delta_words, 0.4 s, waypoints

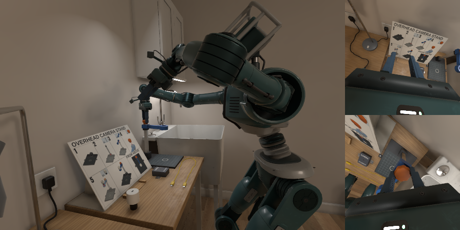R -187 157 1164, -2 100 0, -49 -1 87, 40. L -109 0 681, -72 67 20, 27 0 96, 36. Base. Camera 1169, -1 11 99, 100 5 0

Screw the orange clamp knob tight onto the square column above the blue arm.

R right 1 down 2 near 1 cw 51 tipright 1 close 10 L right 0 B500500500
